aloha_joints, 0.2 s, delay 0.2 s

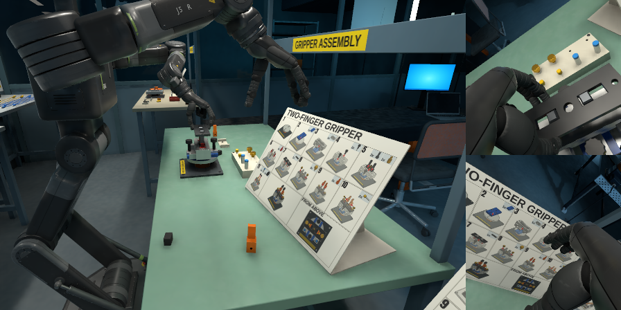R joints 98 71 -80 94 80 -73 23, 511 -419 329, 0 0 -100, 100 0 0, 96, tips 15 -12 123, 21 106 124, 4 106 125, -13 107 122, -28 104 102. L joints 95 30 -108 129 46 -78 110, 381 35 162, -1 -12 -99, -100 2 0, 48, tips 15 -15 124, 23 -78 125, 6 -78 125, -10 -42 56, -22 -42 51. Torso joints 380. Base. Camera 296 -995 429, 19 92 -35, 98 -20 0
[1.663, 0.515, -1.877, 2.249, 0.800, -1.367, 1.915, 0.50, 0.015, -0.015, 0.124, 0.023, -0.078, 0.125, 0.006, -0.078, 0.125, -0.010, -0.042, 0.056, -0.022, -0.042, 0.051, 1.712, 1.246, -1.390, 1.635, 1.388, -1.281, 0.400, 1.00, 0.015, -0.012, 0.123, 0.021, 0.106, 0.124, 0.004, 0.106, 0.125, -0.013, 0.107, 0.122, -0.028, 0.104, 0.102, 0.380, 0.000, 0.000, 0.000]

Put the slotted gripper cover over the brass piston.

[1.597, 0.510, -1.913, 2.228, 0.711, -1.354, 1.935, 0.34, 0.017, -0.050, 0.114, 0.023, -0.060, 0.122, 0.006, -0.062, 0.121, -0.011, -0.042, 0.057, -0.022, -0.042, 0.050, 1.712, 1.246, -1.390, 1.635, 1.388, -1.281, 0.401, 1.00, 0.015, -0.012, 0.123, 0.021, 0.106, 0.124, 0.004, 0.106, 0.125, -0.013, 0.107, 0.122, -0.028, 0.104, 0.102, 0.380, 0.000, 0.000, 0.000]
